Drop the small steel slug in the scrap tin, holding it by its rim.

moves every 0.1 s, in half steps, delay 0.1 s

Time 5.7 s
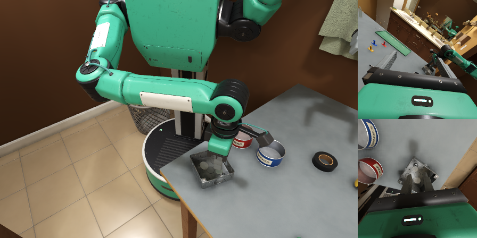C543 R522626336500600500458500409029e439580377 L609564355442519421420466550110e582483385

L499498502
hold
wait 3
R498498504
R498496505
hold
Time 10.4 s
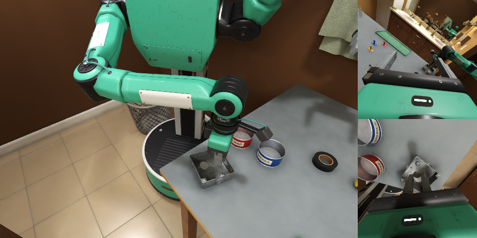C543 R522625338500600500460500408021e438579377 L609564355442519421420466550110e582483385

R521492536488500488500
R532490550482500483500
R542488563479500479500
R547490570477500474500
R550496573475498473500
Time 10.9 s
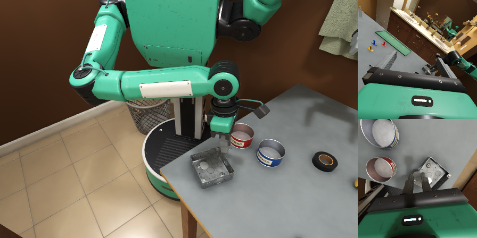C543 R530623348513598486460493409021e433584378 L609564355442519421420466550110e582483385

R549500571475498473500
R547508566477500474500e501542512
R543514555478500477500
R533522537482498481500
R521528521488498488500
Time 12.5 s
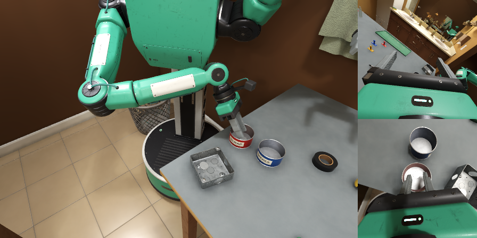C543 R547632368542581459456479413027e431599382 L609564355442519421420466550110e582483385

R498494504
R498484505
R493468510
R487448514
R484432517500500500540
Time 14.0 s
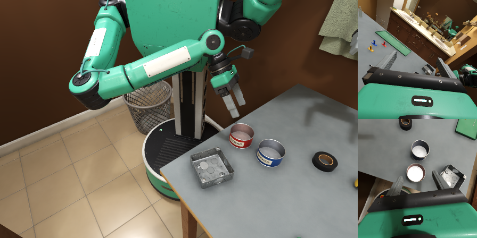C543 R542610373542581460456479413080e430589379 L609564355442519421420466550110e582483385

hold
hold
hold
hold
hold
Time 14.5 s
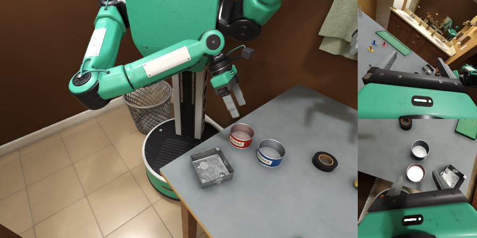C543 R542610373542581460456479413080e430589379 L609564355442519421420466550110e582483385

done
